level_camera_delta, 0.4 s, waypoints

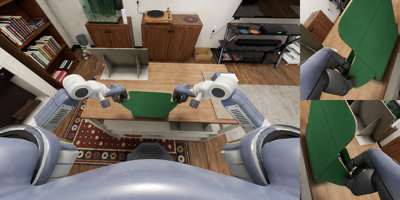R 151 477 282, -5 100 -4, -67 -1 75, 0, tips 18 39 124, 29 53 126, 4 50 122, -13 49 122, -27 51 109. L -151 477 281, 5 100 -4, -67 0 -75, 0, tips 16 -39 123, 21 -57 125, 4 -51 123, -12 -50 122, -28 -52 109. Base. Head 0 60. Camera 1484, 0 86 51, 100 0 0

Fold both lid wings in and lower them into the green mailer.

R497500504502486501500t499524490i491482491m500498499r500500500l500500500 L504500504502514499500t501478490i498518492m500505498r500501500l500501500 B500500500 E501500
